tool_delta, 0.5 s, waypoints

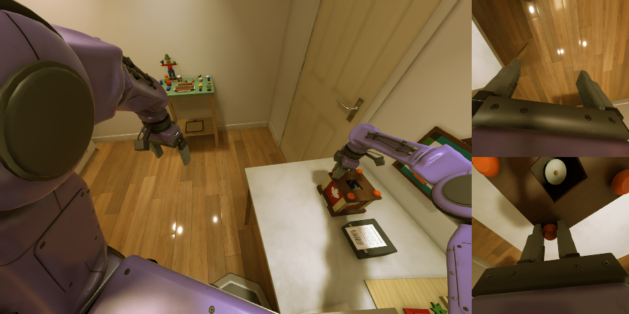R 443 559 416, -1 100 0, -36 0 -93, 25. L -210 384 354, 0 100 0, -95 0 30, 94. Base. Camera 713, 0 74 68, 100 0 0

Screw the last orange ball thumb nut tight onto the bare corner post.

R499500500501500653489 L500500500 B500500500
